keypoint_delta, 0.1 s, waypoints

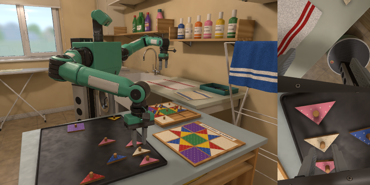R -1 388 668, -1 100 0, -91 -1 -42, 31. L 212 217 1611, 0 100 0, -50 0 -87, 110. Base. Camera 439, 0 26 96, 100 1 0

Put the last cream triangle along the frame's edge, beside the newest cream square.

R501499500500500502500500502 L500500500 B500500500
